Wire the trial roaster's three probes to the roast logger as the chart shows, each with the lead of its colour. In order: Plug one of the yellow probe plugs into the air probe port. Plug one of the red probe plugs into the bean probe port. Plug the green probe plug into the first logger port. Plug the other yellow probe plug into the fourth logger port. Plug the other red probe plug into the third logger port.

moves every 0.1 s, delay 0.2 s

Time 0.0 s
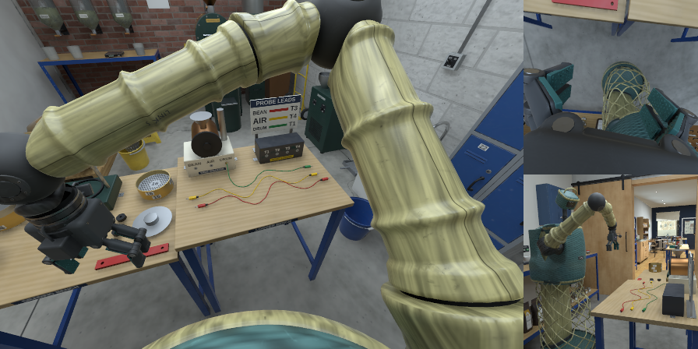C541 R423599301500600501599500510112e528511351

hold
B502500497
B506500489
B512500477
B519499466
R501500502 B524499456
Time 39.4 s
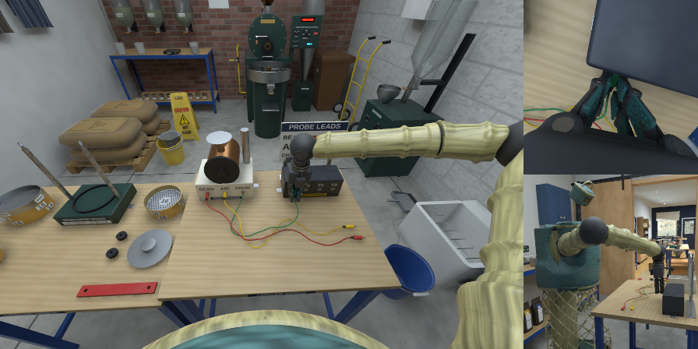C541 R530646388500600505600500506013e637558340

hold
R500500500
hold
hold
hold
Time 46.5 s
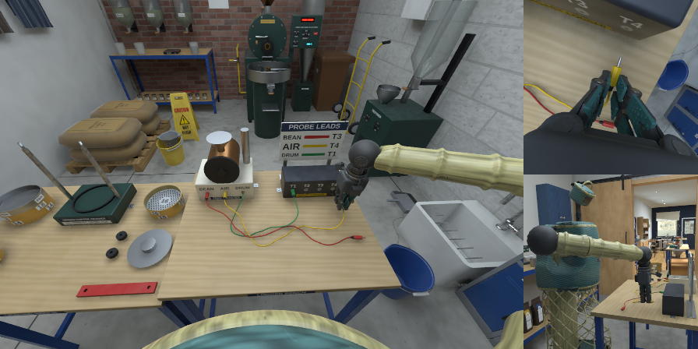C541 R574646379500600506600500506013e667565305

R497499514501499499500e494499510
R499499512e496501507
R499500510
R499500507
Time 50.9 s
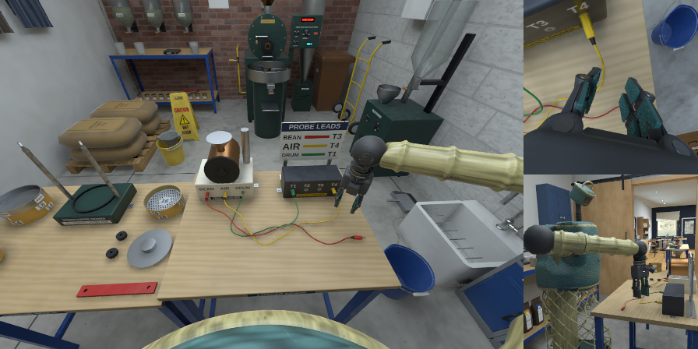C541 R575639368504600505577500436043e670565299

R502504480499527500500
R501504482499527500500
R501504482500527500500
R502505481500526500500
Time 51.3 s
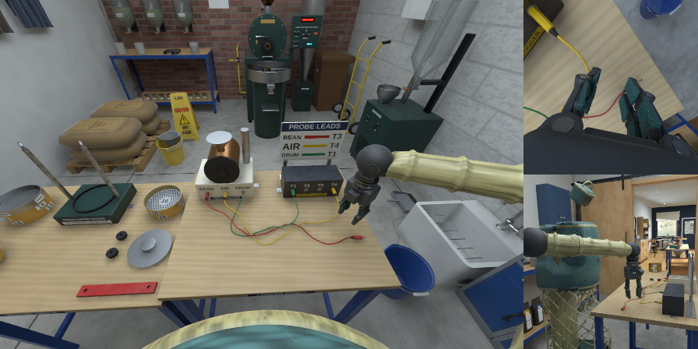C541 R576641359505600503545500411043e672567294

R503506481500526500500
R502505482500525500500
R501504486500519500500
R500503490499514500500
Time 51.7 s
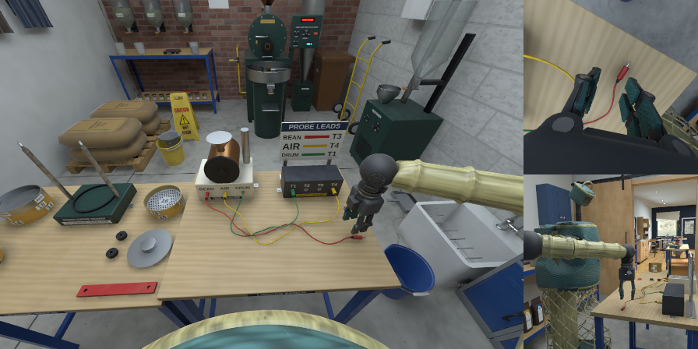C541 R577644351506600501508501400043e674570289

R500502494499507500500
hold
hold
hold
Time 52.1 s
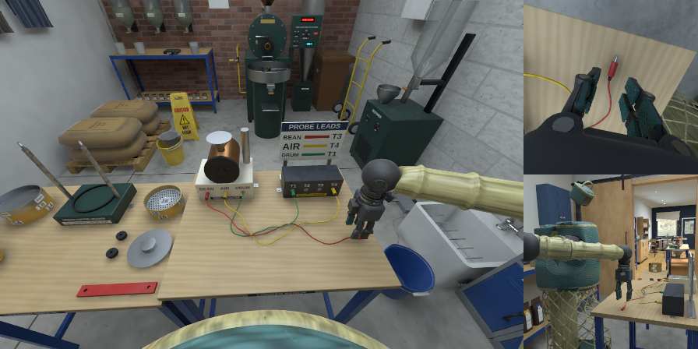C541 R577645349506600500499500400043e675571287

R499506500500500499496
R499514501500501499487
R500520501500501500500e498507504
R500523500500501500496
R500520500
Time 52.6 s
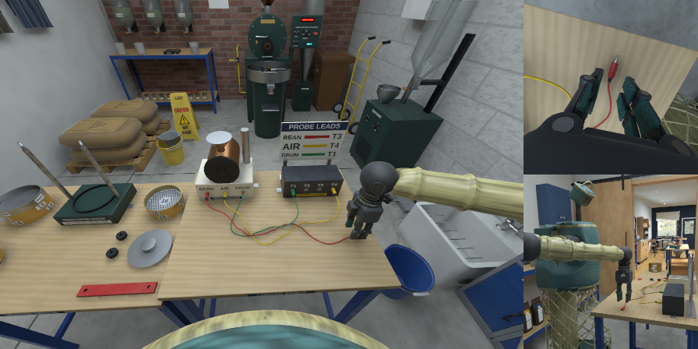C541 R577649350507600500498500400030e675572289

R499515500
R499509500
R500504500
R500502500500500500474
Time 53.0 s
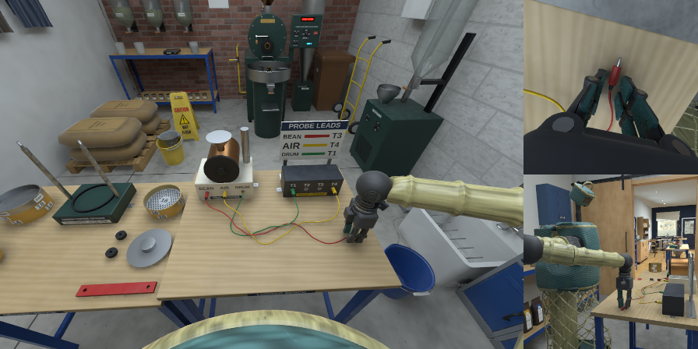C541 R577656350507600500498500400026e674572290

R500502500500500500500
hold
hold
hold
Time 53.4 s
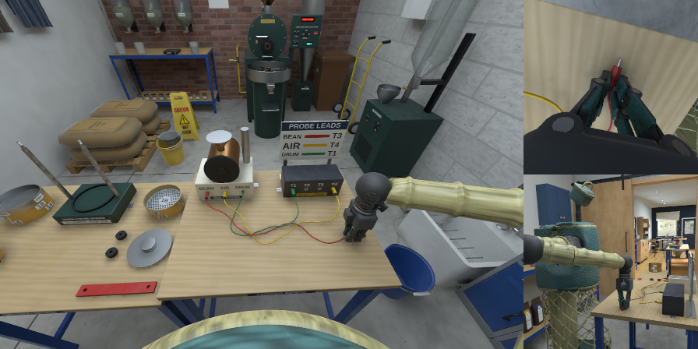C541 R577656350507600500498500400013e674572290

hold
R499491500500495500500
R498482502500489500500
R495478506500482500500
R492480510500475500500
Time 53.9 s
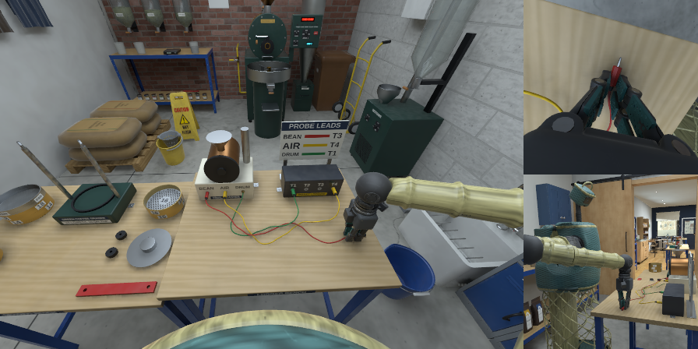C541 R577653350506600501506500400013e674572289

R490486513500472500500
R489492514500472500500
R489494516500472500500e492494517
R488495517500471500500e491495518
